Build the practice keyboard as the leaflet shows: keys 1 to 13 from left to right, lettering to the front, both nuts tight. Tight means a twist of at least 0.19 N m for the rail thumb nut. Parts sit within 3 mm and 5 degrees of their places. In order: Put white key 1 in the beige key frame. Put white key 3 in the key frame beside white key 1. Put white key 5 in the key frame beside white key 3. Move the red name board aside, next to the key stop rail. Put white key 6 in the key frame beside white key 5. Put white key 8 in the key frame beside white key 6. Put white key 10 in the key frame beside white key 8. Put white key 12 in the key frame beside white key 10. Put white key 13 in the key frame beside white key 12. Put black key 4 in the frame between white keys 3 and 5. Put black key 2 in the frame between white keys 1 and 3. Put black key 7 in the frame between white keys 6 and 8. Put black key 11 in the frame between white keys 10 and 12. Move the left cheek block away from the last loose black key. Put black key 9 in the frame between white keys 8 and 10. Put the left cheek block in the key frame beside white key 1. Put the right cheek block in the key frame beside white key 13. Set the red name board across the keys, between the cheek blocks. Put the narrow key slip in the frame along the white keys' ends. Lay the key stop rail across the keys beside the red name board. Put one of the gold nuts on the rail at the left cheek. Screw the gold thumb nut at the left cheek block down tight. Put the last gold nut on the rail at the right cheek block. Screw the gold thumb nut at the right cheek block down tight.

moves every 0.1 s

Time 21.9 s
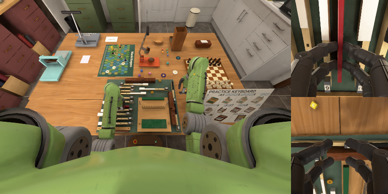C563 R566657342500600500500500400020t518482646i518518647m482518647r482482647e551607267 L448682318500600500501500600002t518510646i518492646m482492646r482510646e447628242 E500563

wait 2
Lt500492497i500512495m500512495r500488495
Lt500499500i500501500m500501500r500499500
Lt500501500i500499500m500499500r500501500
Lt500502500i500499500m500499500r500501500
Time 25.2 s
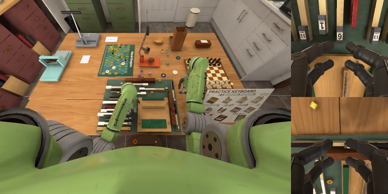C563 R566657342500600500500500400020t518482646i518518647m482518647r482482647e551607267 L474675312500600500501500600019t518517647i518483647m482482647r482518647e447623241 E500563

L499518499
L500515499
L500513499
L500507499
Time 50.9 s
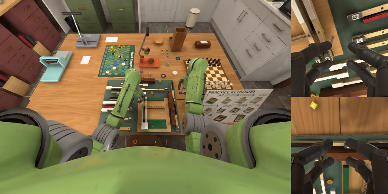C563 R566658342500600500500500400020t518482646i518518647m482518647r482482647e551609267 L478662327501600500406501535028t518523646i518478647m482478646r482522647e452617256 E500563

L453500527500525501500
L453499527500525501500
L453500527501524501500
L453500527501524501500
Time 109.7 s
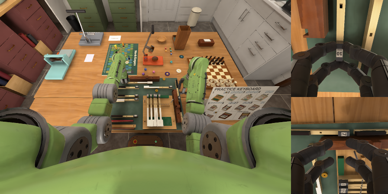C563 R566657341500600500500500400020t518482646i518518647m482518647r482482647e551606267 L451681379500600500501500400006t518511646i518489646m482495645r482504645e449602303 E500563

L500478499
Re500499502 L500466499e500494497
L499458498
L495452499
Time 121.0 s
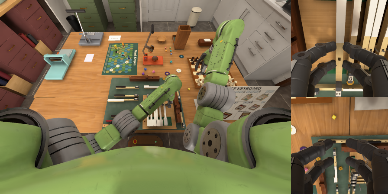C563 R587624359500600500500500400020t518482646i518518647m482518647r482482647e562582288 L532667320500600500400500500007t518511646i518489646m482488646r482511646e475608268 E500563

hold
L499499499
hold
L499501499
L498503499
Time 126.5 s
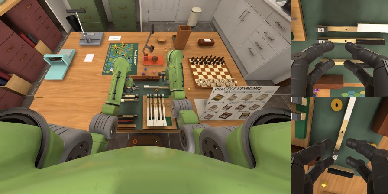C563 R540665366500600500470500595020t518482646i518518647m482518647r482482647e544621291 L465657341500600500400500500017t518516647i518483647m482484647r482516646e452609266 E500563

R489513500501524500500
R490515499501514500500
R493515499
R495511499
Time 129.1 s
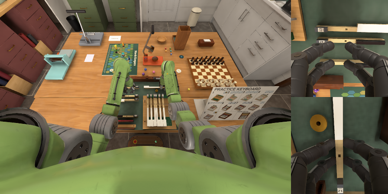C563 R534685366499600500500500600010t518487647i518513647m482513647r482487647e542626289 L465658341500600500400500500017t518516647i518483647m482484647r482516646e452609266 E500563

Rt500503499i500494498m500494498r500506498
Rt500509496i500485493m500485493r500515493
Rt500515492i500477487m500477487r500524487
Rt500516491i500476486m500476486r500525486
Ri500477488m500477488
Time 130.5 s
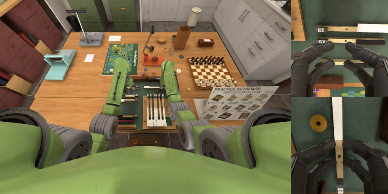C563 R534685366499600500500500600007t518488646i518511646m482511646r482488646e542626289 L465658341500600500400500500017t518516647i518483647m482484647r482516646e452609266 E500563

hold
hold
R499488499
R499476499
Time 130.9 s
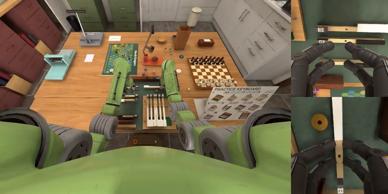C563 R534682366499600500500500600007t518488646i518511646m482511646r482488646e542626289 L465658341500600500400500500017t518516647i518483647m482484647r482516646e452609266 E500563

R500463500
R500454498
R501449493
R501451487500497499500
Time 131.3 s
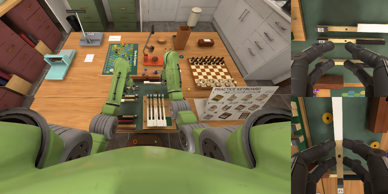C563 R535664364499600501499499600007t518488646i518511646m482511646r482488646e542622290 L465658341500600500400500500017t518516647i518483647m482484647r482516646e452609266 E500563

R502467482499485499500
R502484477499472500500
R503496471499465500500
R504499465499464500500
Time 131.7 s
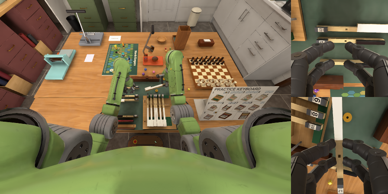C563 R536657355499600501461499592007t518488646i518511646m482511646r482488646e543620283 L465658341500600500400500500017t518516647i518483647m482484647r482516646e452609266 E500563

R504500462499464499500
R504500462499463499500
R503501463499463500500
R503501463499464500500
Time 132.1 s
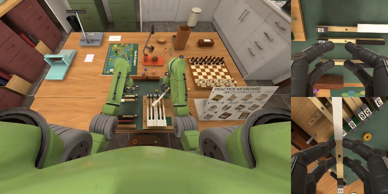C563 R537658340499600501420499560007t518488646i518511646m482511646r482488646e544620268 L465658341500600500400500500017t518516647i518483647m482484647r482516646e452609266 E500563

R504501463499464499500
R504501464499464499500
R503501470499464500500
R502502478499467500500
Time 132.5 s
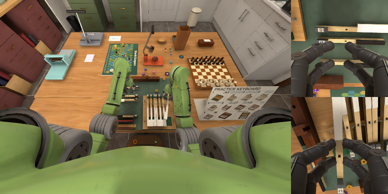C563 R539658327499600500401499513007t518488646i518511646m482511646r482488646e545619254 L465658341500600500400500500017t518516647i518483647m482484647r482516646e452609267 E500563

R502511481499479499500e502493479
R502520482499491499500e502499478
R501523487
R500520494
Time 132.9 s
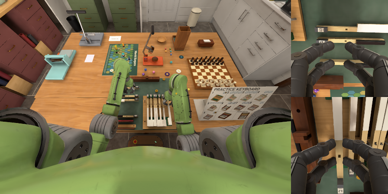C563 R539667321500600499400500500007t518488646i518511646m482511646r482488646e546619247 L465659342500600500400500500017t518516647i518483647m482484647r482516646e452610267 E500563

R500510499
R500503499
hold
hold
R499500499
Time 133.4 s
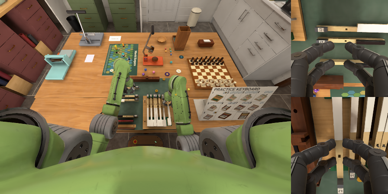C563 R539669321500600499400500500007t518488646i518511646m482511646r482488646e546621246 L465659341500600500400500500017t518516647i518483647m482484647r482516646e452610266 E500563

R499502499
R499504499500501501500
R499504499
R500504500
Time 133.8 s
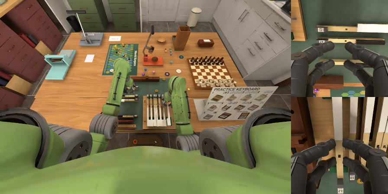C563 R539670321499600498400499501007t518488646i518511646m482511646r482488646e546622246 L465659341500600500400500500017t518516647i518483647m482484647r482516646e452610267 E500563

R500504500
R499505499
R499505498
R500505499
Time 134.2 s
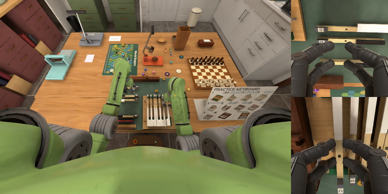C563 R539673321499600498400499501007t518488646i518511646m482511646r482488646e546623246 L465659341500600500400500500017t518516647i518483647m482484647r482516646e452610267 E500563

R500504499
R500504499501500500500
R500503499
R500502499501500500500
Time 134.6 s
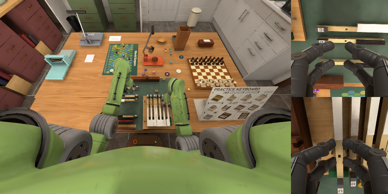C563 R539675321499600499400499501007t518488646i518511646m482511646r482488646e546624245 L465659341500600500400500500017t518516647i518483647m482484647r482516646e452610266 E500563

R500501499
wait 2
Ri500479490m500478489r500523488
Rt500507497i500490496m500489495r500512495
Rt500499500i500499500m500500501r500500501
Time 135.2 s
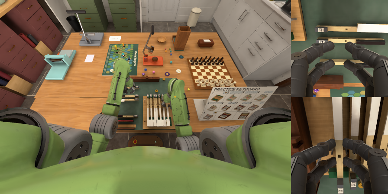C563 R539675321499600499400499501007t518488646i518511646m482512646r482488647e546624245 L465659341500600500400500500017t518516647i518483647m482484647r482516646e452610267 E500563

Ri500501500m500501500r500499500
Rt500498500i500501500m500501500r500498500
Rt500498500i500502500m500501499r500498499
Rm500501499
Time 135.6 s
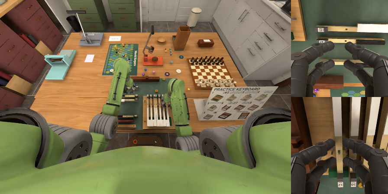C563 R539675321499600500400499501012t518485646i518513647m482513647r482486647e546624245 L465659341500600500400500500017t518516647i518483647m482484647r482516646e452610267 E500563

Ri500503500m500503500r500498500
Rr500498500
hold
hold
R500490499t500499500i500501500
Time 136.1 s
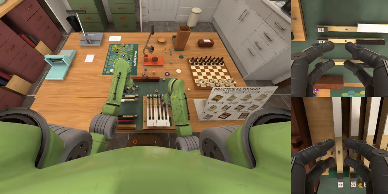C563 R539675321499600499400499501015t518484646i518516647m482516647r482484647e546624245 L465659341500600500400500500017t518516647i518483647m482484647r482516646e452610267 E500563

R500478500
R503467505
R508462511
R517464524
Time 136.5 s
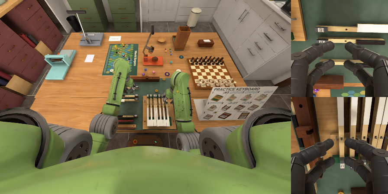C563 R541661324499600500400499501017t518483646i518517647m482516647r482484647e546619249 L465659342500600500400500500017t518516647i518483647m482484647r482516646e452610267 E500563

R524471534 L500499499
R528475540 L499496498500502500500
R528476541 L498494497500506500500
R529476540 L497497496500516500500
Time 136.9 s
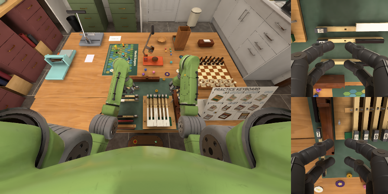C563 R553651341499600499400499501017t518483646i518517647m482516647r482484647e547611265 L464657341500600500400500507017t518516647i518483647m482484647r482516646e451610266 E500563

R530476539 L497503496500527500500
R533475536 L496509495499534500500
R536475532 L496513494499537500500
R541474524 L495516494500538500500
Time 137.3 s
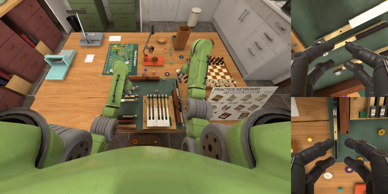C563 R567641356499600499400499501017t518483646i518517647m482516647r482484647e553601282 L463662339501600500415501553017t518516647i518483647m482484647r482516646e451613265 E500563

R546475516 L495516494500539500500
R549476506 L495515493500539500500
R549478497 L495514493500539500500
R548480488501500499500 L495514493500538500500
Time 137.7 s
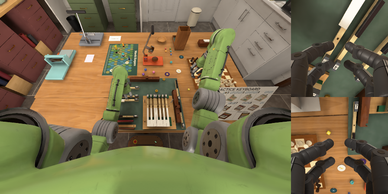C563 R585632358499600499400499501017t518483646i518517647m482516647r482484647e562592289 L461668337501600499451501587017t518516647i518483647m482484647r482516646e450619262 E500563

R546483482 L496513494500536500500
R540486481e515487492 L497509496501531500500
R532489483e512488493 L498505498501525500500
R523491486500500499500 L497507498500515500500
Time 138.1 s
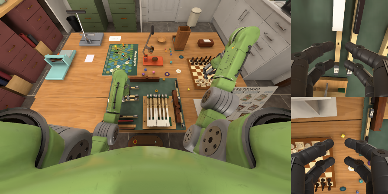C563 R603626351499600500400499501017t518483646i518517647m482516647r482484647e568587286 L460672336500600500498500600017t518516647i518483647m482484647r482516646e449623260 E500563

R516494490 L497511497500506500500
R509497494 L497508497
L498503498
L499500499500500500500
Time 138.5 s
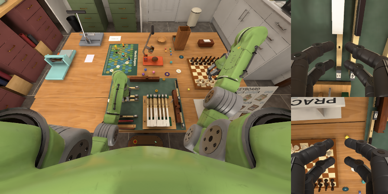C563 R607625349500600500400500501017t518483646i518517647m482516647r482484647e570585285 L459675335500600500500500600017t518516647i518483647m482484647r482516646e449625259 E500563

hold
hold
hold
R498499499
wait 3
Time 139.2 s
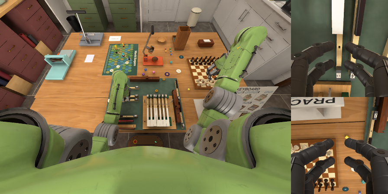C563 R606625349500600500400500501017t518483646i518517647m482516647r482484647e570585285 L459675335500600500500500600017t518516647i518483647m482484647r482516646e449625260 E500563

L499509499
L498517499
L498520499
L498517499
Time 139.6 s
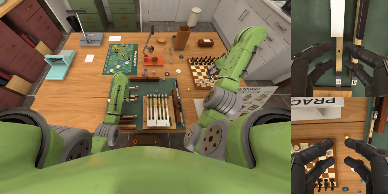C563 R606625349500600500400500501017t518483646i518517647m482516647r482484647e570585285 L459681335500600499500501600017t518516647i518483647m482484647r482516646e449627259 E500563

L499515499
L499513499
L500508499
hold
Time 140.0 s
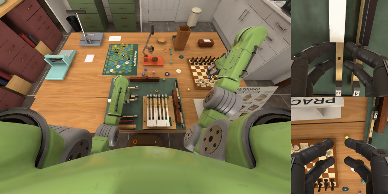C563 R606625349500600500400500501017t518483646i518517647m482516647r482484647e570585285 L459686335500600499500501600017t518516647i518483647m482484647r482516646e449629259 E500563

hold
Lt500497500i500503500m500504500r500499501
Lt500495500i500505500m500506500r500496501
Lt500495500
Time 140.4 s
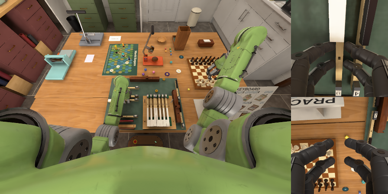C563 R606625349500600500400500501017t518483646i518517647m482516647r482484647e570585285 L459686335500600500500500600012t518514647i518485647m482486647r482515647e449629259 E500563

Lt500495500i500505500m500506500r500495500
Lt500498499i500502499m500504498r500497499
Lt500492496i500511495m500513494r500489495
L499500499t500486493i500520490m500521489r500480490
Lt500482491i500524487m500526486r500475486
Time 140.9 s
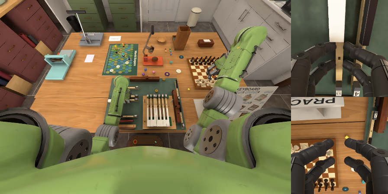C563 R606625349500600500400500501017t518483646i518517647m482516647r482484647e570585285 L459686335500600500500500600008t518512646i518488646m482488647r482512647e449629259 E500563

Li500524488m500525487r500476487
hold
hold
L499489499
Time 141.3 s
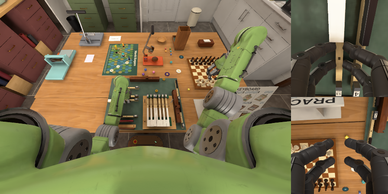C563 R606625349500600500400500501017t518483646i518517647m482516647r482484647e570585285 L459686335500600500500500600007t518511646i518488646m482489646r482511646e449629258 E500563

L499478499e500497503
L500467499
L500460499
L503453499
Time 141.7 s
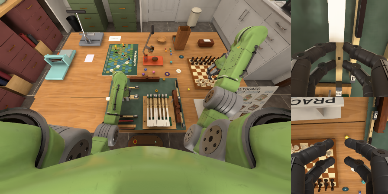C563 R606625349500600500400500501017t518483646i518517647m482516647r482484647e570585285 L459674335500600500500500600007t518511646i518488646m482489646r482511646e449625259 E500563

L507452498500499500500
L518464496499491500500
L529480494499482500500
L541492492499476500500
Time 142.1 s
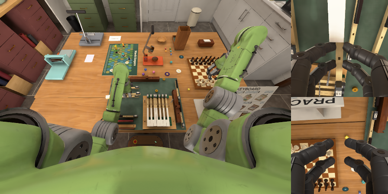C563 R606625349500600500400500501017t518483646i518517647m482516647r482484647e570585285 L464660334500600500491500600007t518511646i518488646m482489646r482511646e451617261 E500563

L548498490500473500500
L551500490500472499500
L551500490500472499500
L552499490500472499500
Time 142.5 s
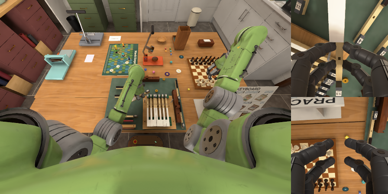C563 R606625349500600500400500501017t518483646i518517647m482516647r482484647e570585285 L487659330499600500450500586007t518511646i518488646m482489646r482511646e456613262 E500563

L552499490500472499500
L551499490500471499500
L551499490500471498500
L551499490501472498500
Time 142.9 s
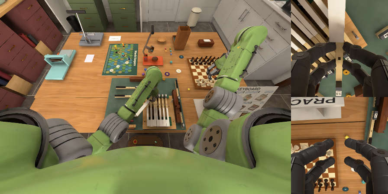C563 R606625349500600500400500501017t518483646i518517647m482516647r482484647e570585285 L509659326499600499419500559007t518511646i518488646m482489646r482511646e464608265 E500563

L551499490501472499500
L552499490500472499500e528491512
L550499491500472499500e529491511
L542500492500474499500e525491509
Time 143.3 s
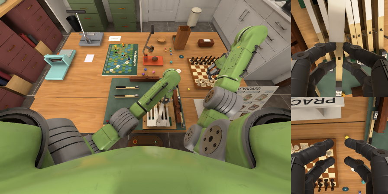C563 R606625349500600500400500501017t518483646i518517647m482516647r482484647e570585285 L528659323499600499404499527007t518511646i518488646m482489646r482511646e475604270 E500563

L532502494501477498500e519493506
L522511495501485498500e513500503
L515519496
L508521497
